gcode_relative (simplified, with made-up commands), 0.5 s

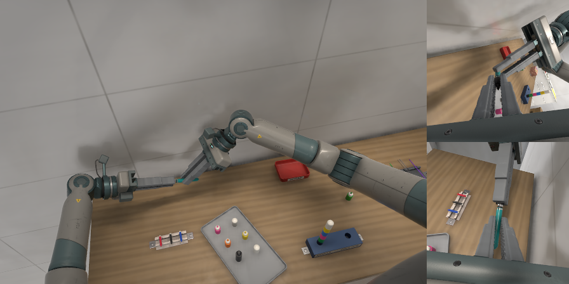R 658 118 125, 6 72 -69, 100 -9 0, 11. L 663 171 136, -9 -93 -36, -37 -31 88, 11. Base. Camera 108 246 928, 61 -26 -75, -43 -90 -4

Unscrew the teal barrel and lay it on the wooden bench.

T1 G91 G1 X0.4 Y5.4 Z1.7 A0.1 B0.1 C0.0 S25.9
T2 G91 G1 X0.1 Y0.8 Z-0.1 A-0.5 B-20.7 C-8.0 S0.0
